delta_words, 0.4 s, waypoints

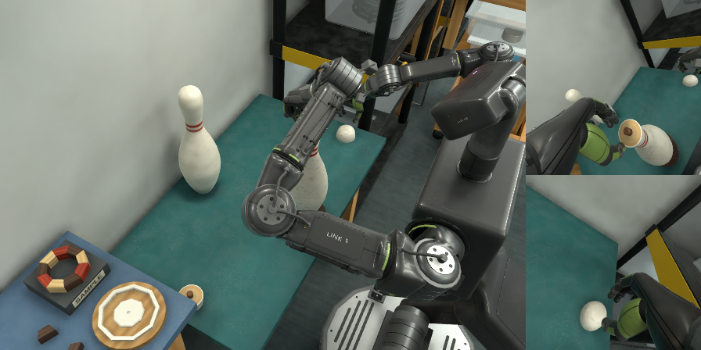R 270 1039 1212, 1 100 0, -71 1 71, 34, tips 15 22 124, 24 71 125, 7 71 125, -10 40 66, -22 39 59. L 95 757 856, 0 100 -1, 59 0 -81, 34, tips 15 -22 124, 23 -71 125, 7 -71 126, -10 -41 66, -21 -39 59. Base. Camera 1128, -1 74 68, 100 1 0

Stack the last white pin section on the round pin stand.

R right 0 close 1t500500500i500501500m500500500r500500500l500500500 L left 66 down 3 near 59 ccw 8 close 1t500500500i500500500m500500500r500500500l500500500 B500500500
